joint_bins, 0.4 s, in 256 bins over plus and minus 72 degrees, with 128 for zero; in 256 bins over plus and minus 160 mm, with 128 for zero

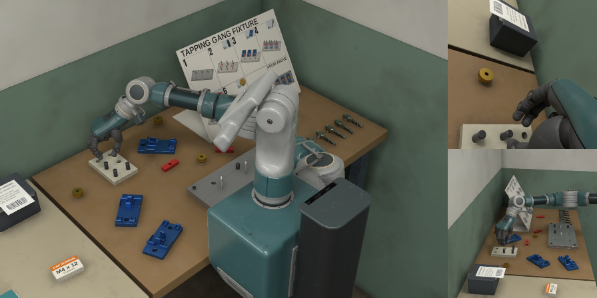R joints 79 23 -74 55 98 -59 -36, 710 -23 72, 4 7 -100, 48 87 8, 23, tips 15 28 125, 24 66 125, 6 66 125, -10 40 66, -22 39 60. Torso joints 599. Base. Camera -507 644 1159, 57 -53 -62, -68 -73 0

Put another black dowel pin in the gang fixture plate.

128 127 128 127 127 129 129 61 128 128 128 128 128 128 128 128 128 128 128 128 128 128 128 128 128 128 128
